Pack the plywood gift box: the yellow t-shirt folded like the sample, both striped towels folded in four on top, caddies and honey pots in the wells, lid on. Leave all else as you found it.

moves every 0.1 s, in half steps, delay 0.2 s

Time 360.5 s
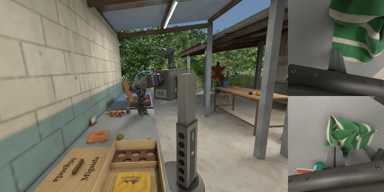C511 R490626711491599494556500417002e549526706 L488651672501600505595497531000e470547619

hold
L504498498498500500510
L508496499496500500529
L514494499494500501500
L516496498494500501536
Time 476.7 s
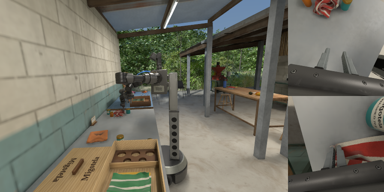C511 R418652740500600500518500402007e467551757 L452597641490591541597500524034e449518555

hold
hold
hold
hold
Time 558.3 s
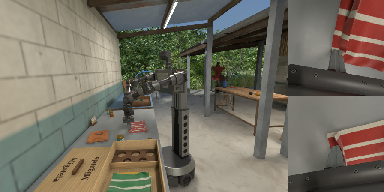C511 R452646620499600500600501508000e455541670 L456646567500600500600500507000e507543557

R490484499 L490484499
R490484501 L488484499
R490482501 L490484499
R492484501 L494482499498500500500
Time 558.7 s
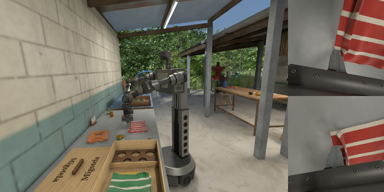C511 R450643620500600500600500508000e455539670 L453643567500600500600500507000e506542558

R496482500e498482502 L498482500
R500482500e498480502 L498482500
R500480500 L500480500
R500480500 L500480500
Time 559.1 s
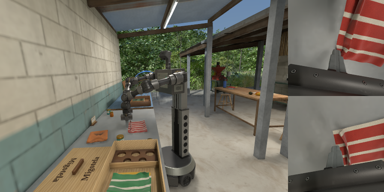C511 R448640620499600500600501508000e454536670 L452640567500600499600500507000e506540558

R500484500 L502484500
R500486500 L500486500
R500490500 L500488500
R500492500 L500492500
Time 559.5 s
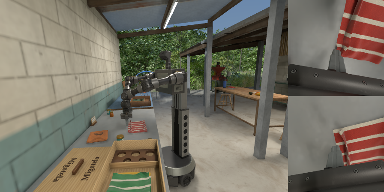C511 R448637620499600500600501508000e454534671 L452637567500600499600500507000e506538557

hold
hold
hold
R502498502500494500510 L507498511500492500510
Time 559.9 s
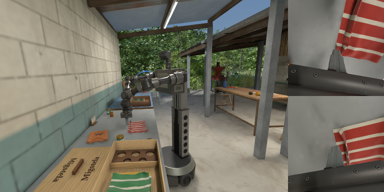C511 R448635620499600500600500508000e453533671 L452635567500600499600500507000e506536557

R503496506500486500508 L516496526500484500508
R505492511500474500500 L528492543500474500500
R507492513500468498504 L535490554500468500509
R507490513500464498500 L541490560500464500500
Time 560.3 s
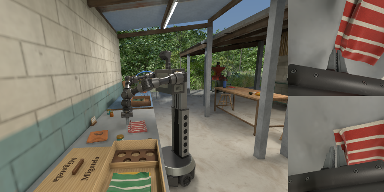C511 R449634621499600500599500516007e453532672 L455634571500600499599500517009e506536555

R507490513500462500507 L541492560502462500509
R507490515500462500500 L541492560502462500500
R507492515500462500504 L540490562500462500505
R507492515500464500500e495478510 L540490562500464500500e500506504
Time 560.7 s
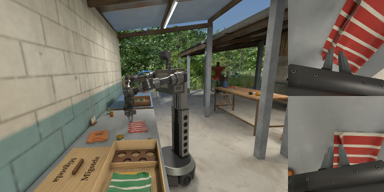C511 R450633623500600500592500540015e452529674 L462633583500600500591500540015e508537552

R507490515498464500505e497476508 L541492560500464500504e495504510
R507490515500464498500 L541492560500464500500e493494515
R507490513500464498504 L541490560500462498504e490490521
R509490515500462500500 L538490562502462498500e488482525
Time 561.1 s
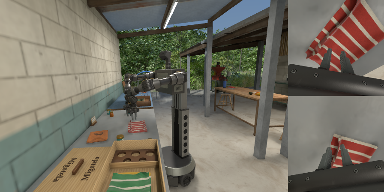C511 R451631626500600500581500559024e451526675 L469631593499600499581501559024e508538553

R507490515500462500505 L541492560502462500505e490486523
R507490515500462500500 L540490562500462500500e487488531
R507492515500464500500 L541490560500462500500e487488535
R507494513500468500500 L535492554500468500500e489488531
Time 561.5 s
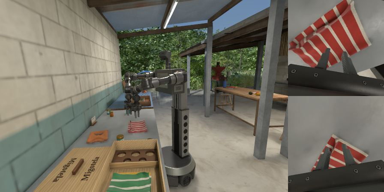C511 R453629629500600500561500579033e451521677 L478629606499600500561501579033e505535558

R505492509500474498504 L528492543500472500504
R503496506500480498500 L521496532500480498500
R501496506500486500500 L514496523502486498500
R502498504 L509500513
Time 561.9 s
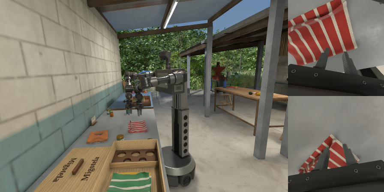C511 R454628631501600500545500589037e451519678 L484628615499600499545501590037e503534564

L504500504500498500500
hold
hold
hold
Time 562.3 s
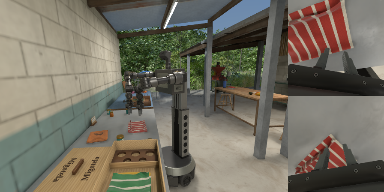C511 R454628631500600500542500591037e450519679 L485628617500600500542500591037e503534565

B501500504
B504500514
B509500529
R501500494 B513501544
L501502494502498500500 B517501557
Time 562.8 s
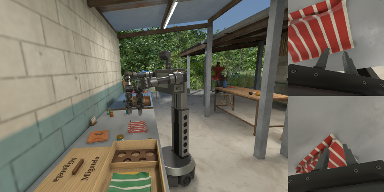C511 R454627629500600500541500591037e450519676 L485627615500600499541501591037e504534563

R501502492502498500500 B520501565
B522501571
B523502575
B522502574
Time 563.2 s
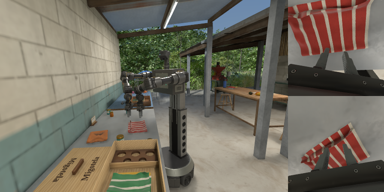C511 R454628602500600500524500597037e441519643 L487628594500600500523500597037e517534544

B521501568
B519501558
B516501550
R500498504 B511501538
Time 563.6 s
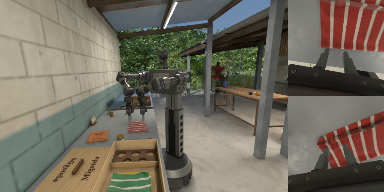C511 R460628572500600501503499600037e439519611 L494628571500600500502500600037e533534528

L500498502 B506500522
R500498504 L500498504
R497498506
hold
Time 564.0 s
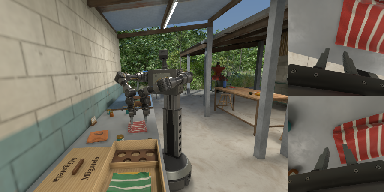C511 R465628559500600501493499600037e440519599 L499628561500600500493500600037e540534524

hold
L500500498
hold
hold
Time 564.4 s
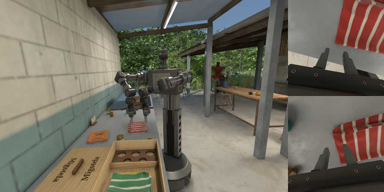C511 R465628559500600500493500600037e440519599 L499627561500600500493500600037e540534524

hold
R500510500 L500510500
R502522498502500500500 L498522498502500500500
R502538496e505536492 L498538498
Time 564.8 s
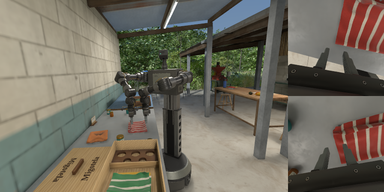C511 R465628559500600500493500600037e440519599 L499627561500600500493500600037e540535524

R502546496504500500500e505552494 L496546496504500500500e502518502
R502552498e507556495 L498552498e504540504
R502552498502498500500 L496552498504500500500e504540504
R502552498 L500554500e503544506
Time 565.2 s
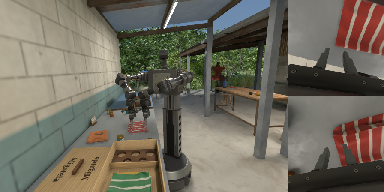C511 R465635559500600503493497600037e441528597 L498635561500600502493498600037e540540525

R502552498 L500552498e499534510
R502546498 L500546500e501536510
R500538500e506540499 L500538500
R500528500e502538502 L500528502
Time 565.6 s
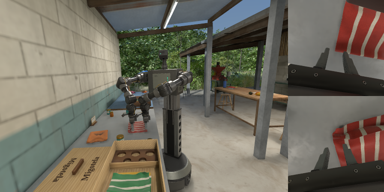C511 R466645558500600503492497600037e443536596 L498645561500600504493496600037e541548526

R500520502e500528504 L500520500
R500510500e497516506
hold
hold
